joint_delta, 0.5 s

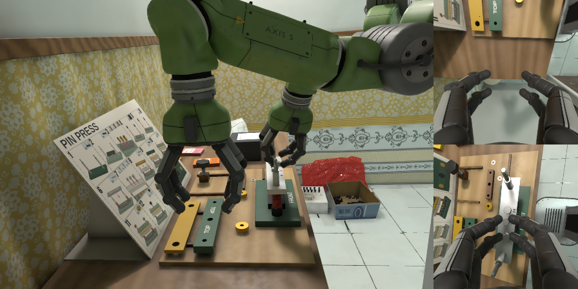R joints -53 -22 54 67 25 -133 -89, 363 11 142, 24 -33 -91, -97 -13 -21, 8, tips 18 -12 147, 18 12 146, -18 13 147, -18 -13 146. L joints 17 -6 50 68 58 -145 41, 485 320 196, 0 0 -100, -100 0 0, 52, tips 18 34 147, 18 -34 147, -18 -34 146, -18 34 147. Torso joints 828. Base. Camera 393 753 420, 14 -94 -31, -99 -12 -9

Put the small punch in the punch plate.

R551565519400610428492501t500500500i500500500m500493497r500506498 L500498501501501499501501t500501500i500500500m500500500r500500500 B500500500
